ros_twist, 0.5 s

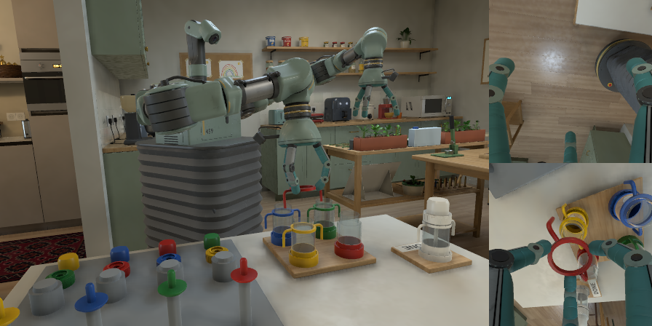R 531 -199 194, 11 -8 -99, -4 100 -8, 53, tips 0 -36 146, 30 17 146, -29 16 146. L 526 339 337, 0 0 -100, 0 -100 0, 142, tips 0 82 147, 71 -41 147, -71 -41 147. Base. Camera 858 -842 373, -60 78 -17, 80 60 -4

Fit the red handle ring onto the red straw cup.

right_twist: {linear: {x: 0.114, y: 0.149, z: -0.074}, angular: {x: -0.04, y: -0.04, z: -0.14}}
right_gripper: {position: 0.038}
right_thumb: {thumb_x: 0.000, thumb_y: 0.000, thumb_z: 0.000}
right_index: {index_x: 0.002, index_y: 0.000, index_z: 0.000}
right_middle: {middle_x: 0.000, middle_y: 0.000, middle_z: 0.000}
left_twist: {linear: {x: 0.000, y: 0.002, z: -0.001}, angular: {x: 0.00, y: 0.00, z: 0.00}}
left_gripper: {position: 0.142}
left_thumb: {thumb_x: 0.000, thumb_y: 0.000, thumb_z: 0.000}
left_index: {index_x: 0.000, index_y: 0.000, index_z: 0.000}
left_middle: {middle_x: 0.000, middle_y: 0.000, middle_z: 0.000}
cmd_vel: {linear: {x: 0.000, y: 0.000}, angular: {z: 0.000}}
